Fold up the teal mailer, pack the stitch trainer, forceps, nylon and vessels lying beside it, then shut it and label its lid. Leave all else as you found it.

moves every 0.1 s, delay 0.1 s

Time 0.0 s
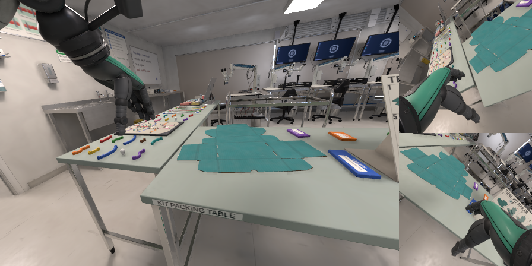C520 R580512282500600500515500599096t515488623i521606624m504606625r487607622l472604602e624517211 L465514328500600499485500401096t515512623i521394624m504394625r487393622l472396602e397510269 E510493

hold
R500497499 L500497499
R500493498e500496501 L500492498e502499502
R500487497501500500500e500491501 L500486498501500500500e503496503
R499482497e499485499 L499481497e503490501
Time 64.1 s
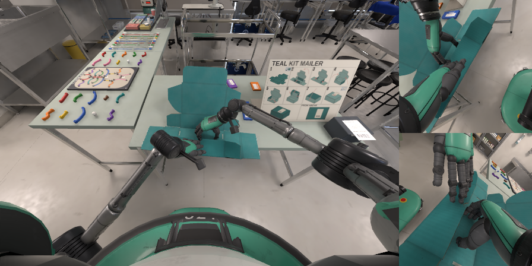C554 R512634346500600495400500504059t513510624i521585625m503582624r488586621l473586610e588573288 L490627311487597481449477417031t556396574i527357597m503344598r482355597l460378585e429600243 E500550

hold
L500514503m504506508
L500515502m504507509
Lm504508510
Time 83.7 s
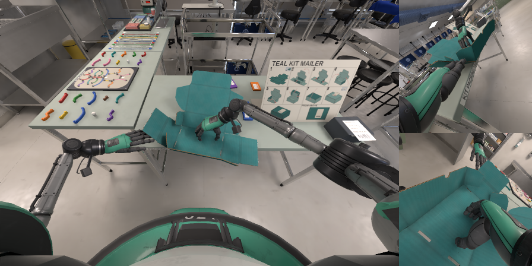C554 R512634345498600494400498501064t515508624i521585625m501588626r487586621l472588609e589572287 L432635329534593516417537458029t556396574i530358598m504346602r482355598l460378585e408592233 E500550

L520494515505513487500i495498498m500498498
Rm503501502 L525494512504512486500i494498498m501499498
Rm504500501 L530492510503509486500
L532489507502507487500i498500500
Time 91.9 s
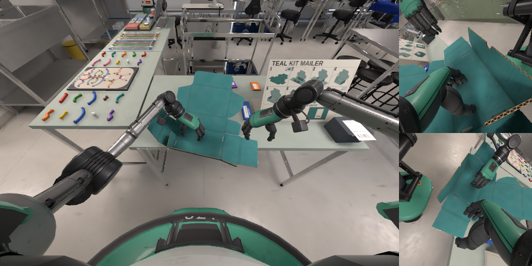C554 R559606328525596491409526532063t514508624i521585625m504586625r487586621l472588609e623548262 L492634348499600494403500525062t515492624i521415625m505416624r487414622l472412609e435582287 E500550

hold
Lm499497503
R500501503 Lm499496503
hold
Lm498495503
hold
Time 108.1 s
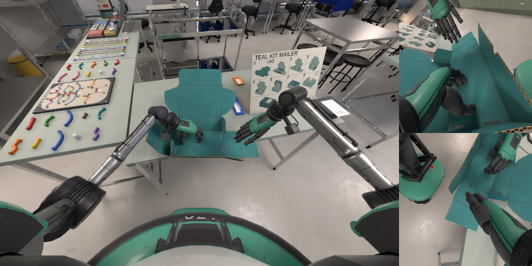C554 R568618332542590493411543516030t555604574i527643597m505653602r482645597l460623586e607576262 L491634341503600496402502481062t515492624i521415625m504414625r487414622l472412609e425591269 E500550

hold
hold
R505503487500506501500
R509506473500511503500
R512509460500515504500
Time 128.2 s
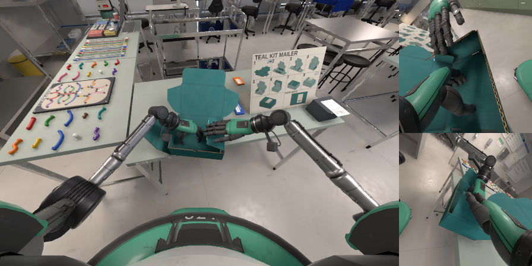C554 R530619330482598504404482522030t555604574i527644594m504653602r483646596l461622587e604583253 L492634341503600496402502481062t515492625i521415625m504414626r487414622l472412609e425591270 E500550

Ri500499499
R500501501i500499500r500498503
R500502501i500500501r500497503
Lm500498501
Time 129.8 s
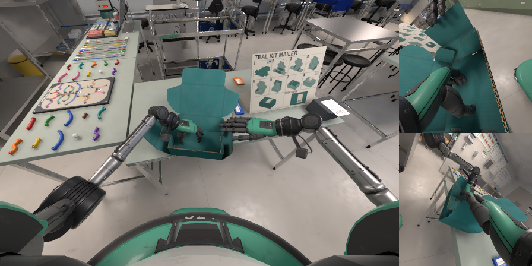C554 R546610326466593511410464527030t555604574i527643598m504653602r482642600l460622587e611579241 L492634341503600496402502481063t515492624i521415625m504414625r487414622l472412609e425591270 E500550

R553485487498507498500r500502498 Lt499496501m499498501
R551487488498507496500l500499500
R545489489498506496500l499503496
R532493493e505489486
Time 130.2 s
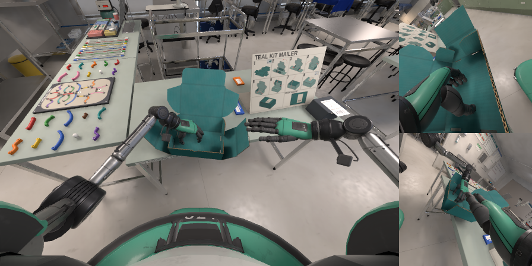C554 R568605320470594513413467536030t555604574i527643597m504653602r482644598l461618591e617571228 L492634341502600496402502481062t515492625i521415625m504414625r487414622l472412609e425591270 E500550

R515497498499501498500e503493494
R504499501
Rl500503496
hold
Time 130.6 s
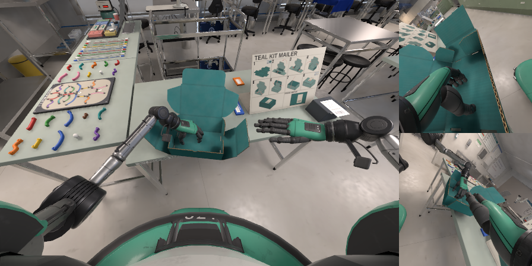C554 R574604319472595513413469538030t555604574i527643597m504653602r482644598l460620589e618568224 L492634341502600496402501481062t515492625i521415625m504414625r487414622l472412609e425591270 E500550

Lm500499502
hold
R500500503
Lt500496499m500498501
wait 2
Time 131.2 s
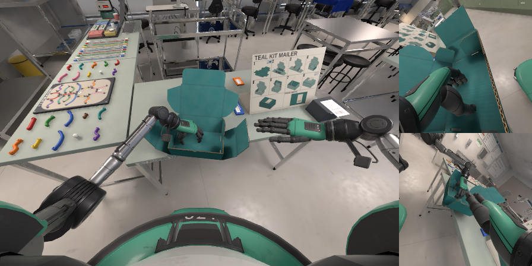C554 R574604319472595513413470538030t555604574i527643597m504653602r482644598l461620588e618568225 L492634341503600496402502481062t515492625i521415625m504415625r487414622l472412609e425591270 E500550

hold
Rt501500500
Rt511492504i499496505m500498502
Rt523468521i497486515m500489510r501495505l500502498 Lt499496501
Rt514438538i495472523m500475518r503485513l503497504
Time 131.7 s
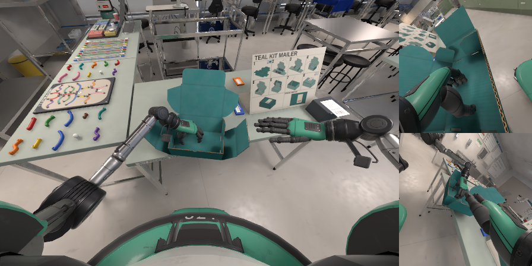C554 R574604319472595513413470538032t561600576i527641599m504652603r482644598l461621588e618568225 L492635341503600496402502481063t515492624i521415625m504414625r487414622l472412609e425591270 E500550

Rt480414546i495470521m500462519r504477518l506493507
Rt442412531i497479512m500466512r504471517l510485513
Rt449442514i499487506m500478506
Rt465469500m500491502r502485506
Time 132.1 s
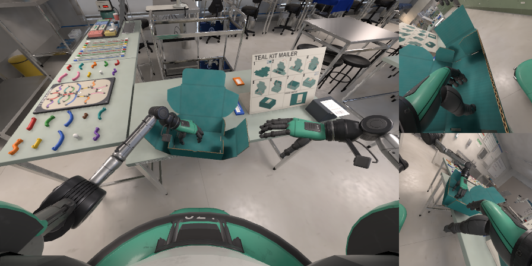C554 R574604319472595513413470538089t539507626i521610622m504612624r486617618l469611597e618568225 L492634341502600496402501481062t515492625i521415625m504414625r487414622l472412609e425591270 E500550

Rt487489497l502496503 Lm500499502
Rt493495498
R497500503499500500500t497504501i500493502m500496500r500496500l501497502
R486498512497498498500t498511501i500488501m500491500r500491500l501493504
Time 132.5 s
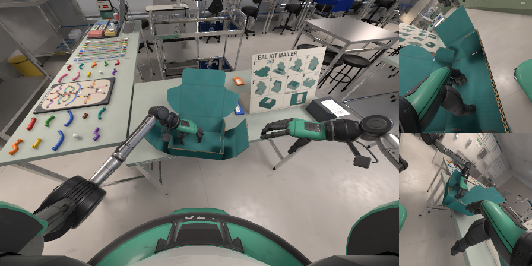C554 R574604319472595513413470538096t516488623i521606624m504607625r488607622l472605602e618568225 L492634341503600496402502481062t515492625i521415625m504415625r487414622l472412609e425591270 E500550

R475496523495495496500t499515501i500485501m500488500r500488500l501491505
R470495530494494494500i500489500m500488500r500488500l501491504 Lm500498501
R469495531494494494500t500510500i500490500m500488500r500488500l500490504e493507553
R466494532494494494500t500512500i500489500m500488500r500488500l500492503e479522556
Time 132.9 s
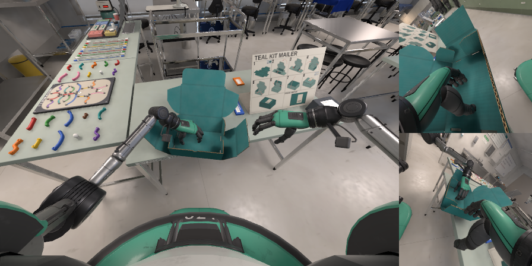C554 R564602328478598504409478534073t515503624i521590626m504593625r488593622l473595607e621564238 L492634341503600496402502481062t515492625i521415625m504415625r487414622l472412609e425591270 E500550

R462493535494493493500t500513500i500489500m500488500r500488500l500490502e470522561
R460493537493492492500t500511500i500489500m500488500r500488500l500487500
R459493538493492493500t500510500i500489500m500488500r500488500l500489500
R458493537493492493500t500508500i500494500m500493500r500495500l500491499 Lt499496499
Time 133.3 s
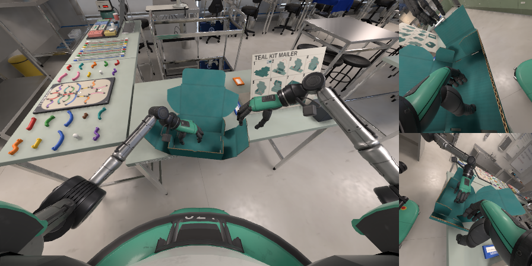C554 R549600341489599492404491525046t515517625i521576626m504578626r488578622l473580610e610572263 L492634341502600496402502481062t515492625i521415625m504415625r487414622l472412609e425591270 E500550

R459493537493492492500t500502500i500496500m500495500r500495500
R461498534494492492500t500503500m500496500r500497500l500496500
R465507530494493494500t500502499i500496499m500498499
R475520519496495496500t501510498i500494499m500497499
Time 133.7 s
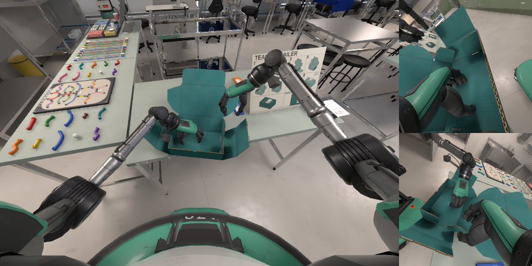C554 R533598355501598481401504514034t515522625i521570626m504571625r488572622l472573609e592569287 L492634341503600496402502481062t515492624i521415625m504414625r487414622l472412609e425591270 E500550

R489531505t500502500i500499500m500499500
R499535496t500499500i500502500 Lt499496501
R503531495501500500500
R502525496i500502500
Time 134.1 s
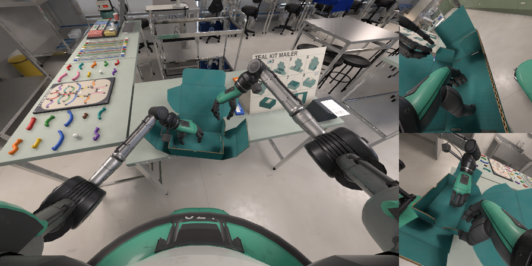C554 R528609356504598478401507510029t515525624i521569625m504570625r488571622l472572609e583569292 L492634341503600496402502481062t515492624i521415625m504414625r487414622l472412609e425591270 E500550

R502521497 Lt500497501
R501519497
R502517497
R501513498
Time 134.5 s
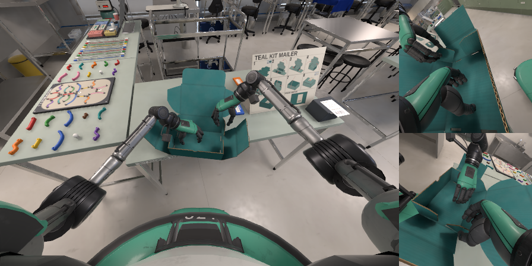C554 R529618354505598479401507510031t515524624i521570625m504570625r488571622l472572609e584572289 L492634341502600496402501481062t515491625i521415625m504414625r487414622l472412609e425591270 E500550

R501507500
Lt500497500
hold
Rt500499500r500499500 Lt500498499
Rt500504500i500495500m500495500r500495500l500495500
hold
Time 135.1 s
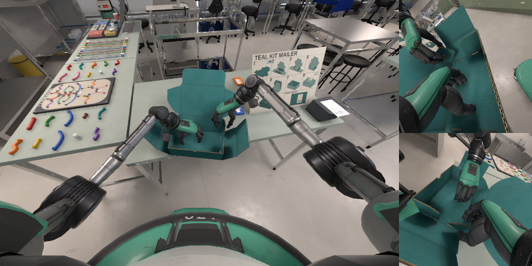C554 R529620354504598479401507510031t515524624i521570625m504570625r488571622l472572609e584574288 L492634341502600496402501481062t515491625i521415625m504414625r487414622l472412609e425591270 E500550

Rm500495500r500495500l500495500
Rt500503501i500495500m500495500r500495500l500495500
Rt500503501i500495500m500495500r500495500l500495500 Lm499497502
Rt500503500i500495500m500495500r500495500l500495500
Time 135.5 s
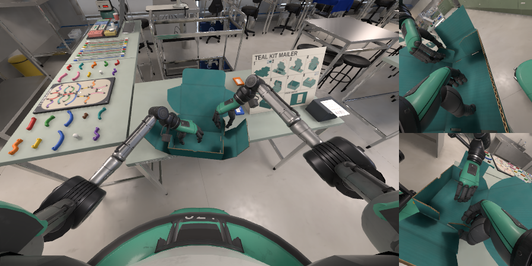C554 R529620354504598479401507510021t515528624i521564625m504564625r488565622l472567609e584574288 L492634341503600496402502481062t515492624i521415625m504415625r487414622l472412609e425591270 E500550

Rt500505500i500495500m500495500r500495500l500495500
Rt500506500i500495500m500495500r500495500l500494500
Ri500495500m500495500r500495500l500494500 Lt500497501
Rt500505500i500495500m500495500r500495500l501494500
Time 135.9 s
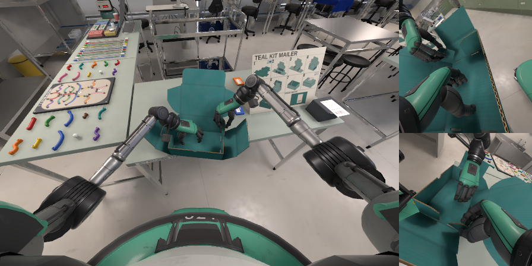C554 R529620354504598479401507510010t515533625i521558625m504557626r488558622l472560609e584574288 L492634341503600496402502481062t515492624i521415625m504415625r487414622l472412609e425591270 E500550

Rt500506500i500495500m500495500r500495500l501495500
Rt500506500i500495500r500496500
Rt500502499i500499499m500499499r500495500l500496500 Lt500498500m500497501
Rt502517493i499492496m500495497r500497499l500496500
